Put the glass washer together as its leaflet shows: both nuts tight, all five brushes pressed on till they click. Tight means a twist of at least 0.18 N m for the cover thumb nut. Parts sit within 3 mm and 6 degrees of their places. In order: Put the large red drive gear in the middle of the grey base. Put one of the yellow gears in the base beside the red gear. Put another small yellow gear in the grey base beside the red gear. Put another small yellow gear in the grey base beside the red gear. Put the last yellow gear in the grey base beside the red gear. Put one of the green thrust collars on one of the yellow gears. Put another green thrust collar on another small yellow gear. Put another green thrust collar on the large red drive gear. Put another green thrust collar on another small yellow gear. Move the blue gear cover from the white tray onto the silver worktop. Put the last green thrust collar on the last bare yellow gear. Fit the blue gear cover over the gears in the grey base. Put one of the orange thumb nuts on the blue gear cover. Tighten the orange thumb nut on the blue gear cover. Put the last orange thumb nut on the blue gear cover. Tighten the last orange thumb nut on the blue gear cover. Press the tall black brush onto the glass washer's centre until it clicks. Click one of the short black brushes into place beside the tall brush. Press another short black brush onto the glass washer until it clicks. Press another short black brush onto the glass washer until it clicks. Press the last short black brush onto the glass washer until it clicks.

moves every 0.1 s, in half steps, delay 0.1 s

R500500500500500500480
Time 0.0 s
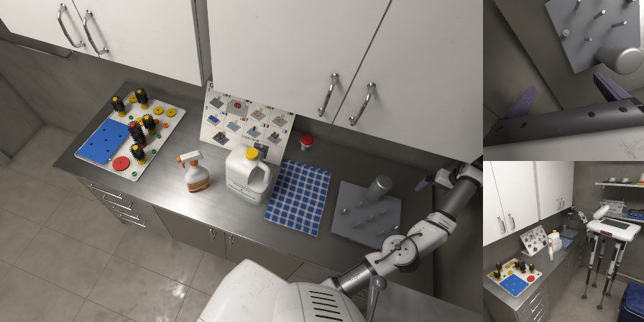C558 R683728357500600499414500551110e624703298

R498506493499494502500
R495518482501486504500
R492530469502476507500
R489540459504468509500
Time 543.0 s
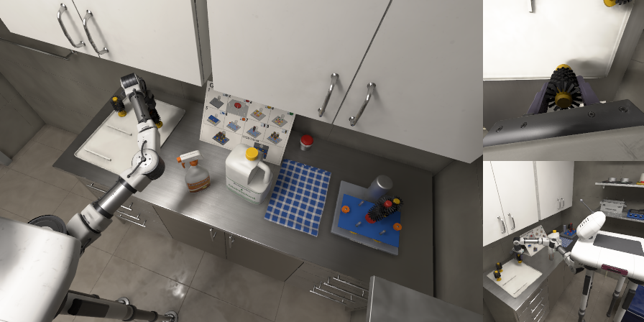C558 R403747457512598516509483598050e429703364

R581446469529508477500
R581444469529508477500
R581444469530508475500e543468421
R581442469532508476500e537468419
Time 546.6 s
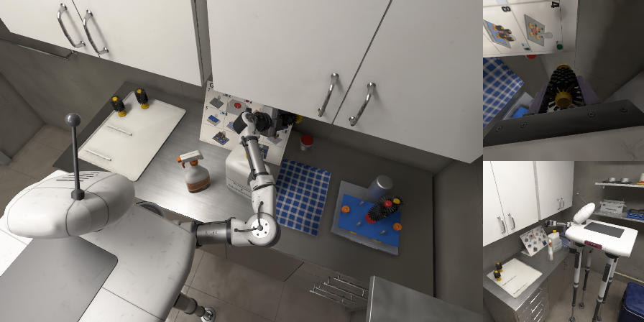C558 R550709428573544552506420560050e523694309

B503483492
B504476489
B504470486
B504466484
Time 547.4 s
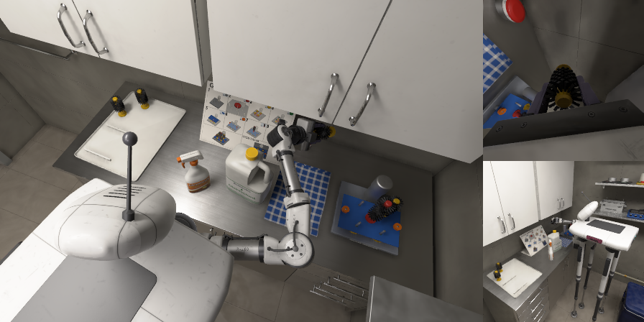C558 R581709413577544546510420560050e546694296

B506456479
B506457480
B505459480
B505462482
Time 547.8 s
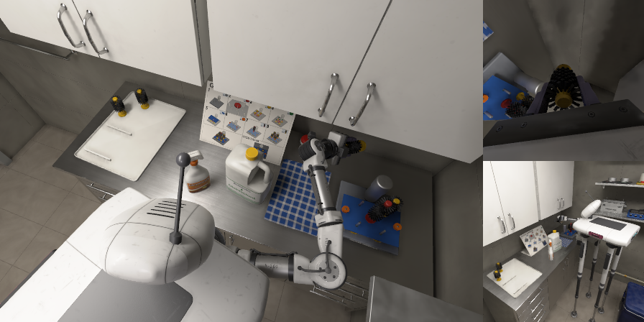C558 R611709396580544541514420559050e566694283

B505466484
B504471486
B503477489
B502483492
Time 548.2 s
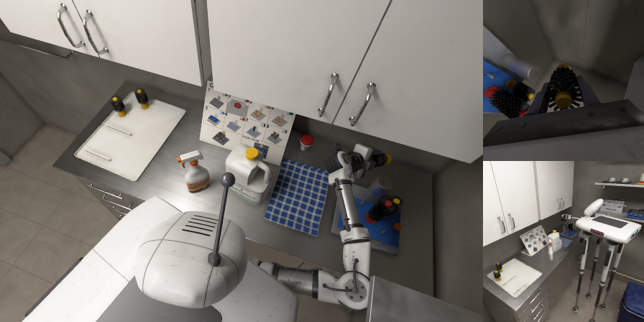C558 R630709383581544538516420558050e581694271

B502489495
hold
hold
hold
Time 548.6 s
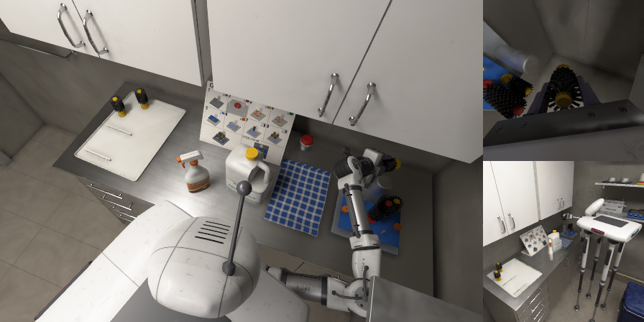C558 R635709379582544537517420558050e586694267

hold
hold
hold
hold
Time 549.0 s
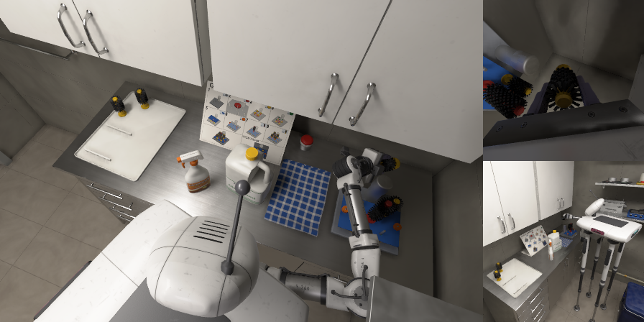C558 R635709379582544537517420558050e585694268

R501500496499500502500
R515502477498502508500
R530506450495502517500
R546510424492504527500e488502453
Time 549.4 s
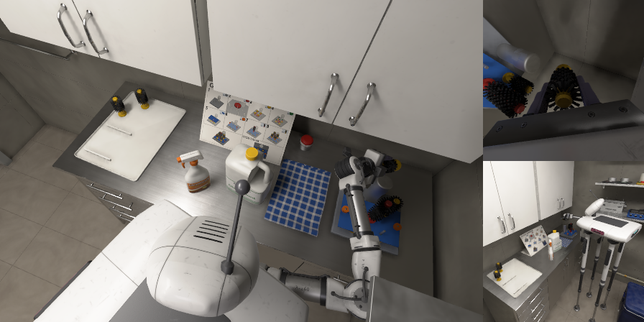C558 R636709377580547536520422559050e585694267

R555512407490504535500e485500450
R554516403489504539500e487500459
R549520406489504539500e490502470
R543522412487504538500
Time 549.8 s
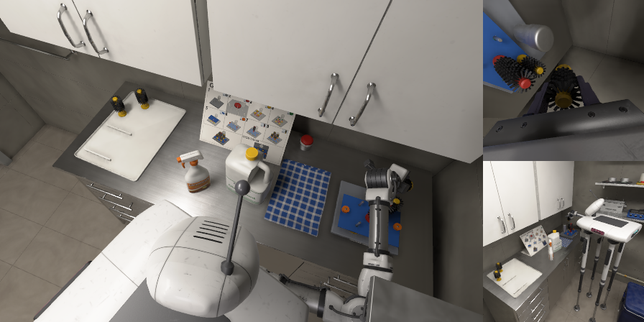C558 R647712359567568530539433563050e583695257

R535524420487504538500
R524528430487504538500
R515534440485502537500
R505540452485502537500
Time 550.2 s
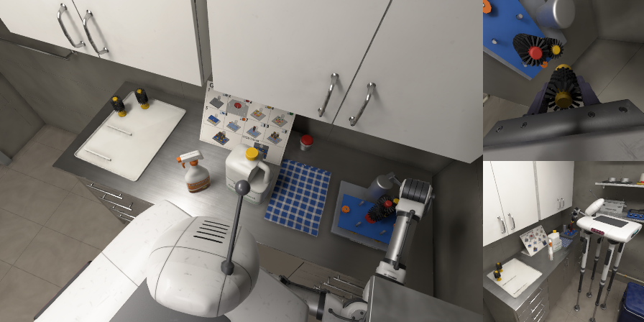C558 R654717343548585521556451567050e583696255

R496548462485502537500
R491556473485504537500e514508533
R487564480485506537500e514510537
R484572491485508537500e517518544
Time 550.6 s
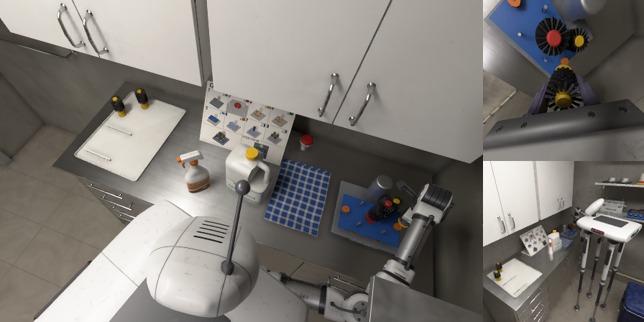C558 R653727336524596511567475570050e585698260

R482576499486508536500e515524544
R484564504488508528500e515524542
R487548503491506518500e512520530
R491526502495504509500
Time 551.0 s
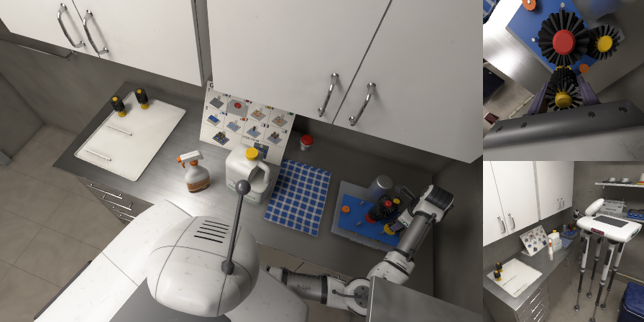C558 R650741335503600502574497567050e588702269

hold
R500500500
hold
hold
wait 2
